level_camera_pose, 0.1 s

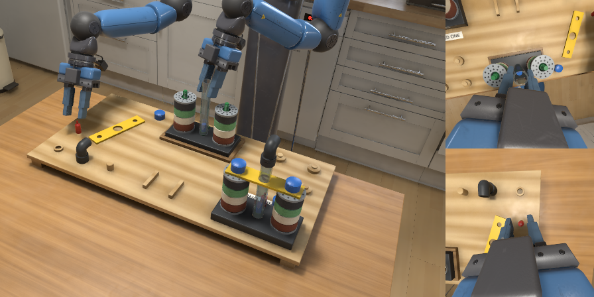R -338 642 963, -11 88 -46, -97 0 24, 32. L 7 550 969, -26 93 -27, -72 1 69, 27. Base. Camera 741, 5 60 80, 100 -8 0
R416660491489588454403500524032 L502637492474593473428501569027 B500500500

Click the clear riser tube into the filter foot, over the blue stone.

L501641492475593474428500569017
